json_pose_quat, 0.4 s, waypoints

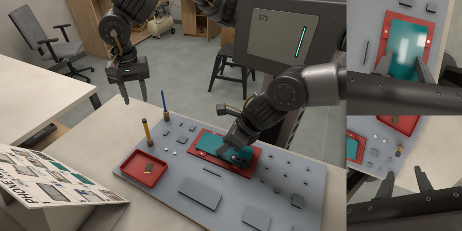R 631 -165 203, 0 0 -100, 82 -57 0, 44. L 487 62 49, 13 -46 -88, -96 -27 0, 50. Camera 849 307 552, -45 -61 -65, -74 66 -10
{"right": {"position": [0.631, -0.165, 0.203], "rotation": [0.000, 0.885, 0.466, 0.002], "gripper": 0.044}, "left": {"position": [0.487, 0.062, 0.049], "rotation": [0.148, 0.773, -0.586, 0.196], "gripper": 0.050}}

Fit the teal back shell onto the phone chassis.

{"right": {"position": [0.636, -0.165, 0.201], "rotation": [-0.001, 0.885, 0.466, 0.002]}, "left": {"position": [0.487, 0.062, 0.037], "rotation": [0.147, 0.774, -0.586, 0.191]}}
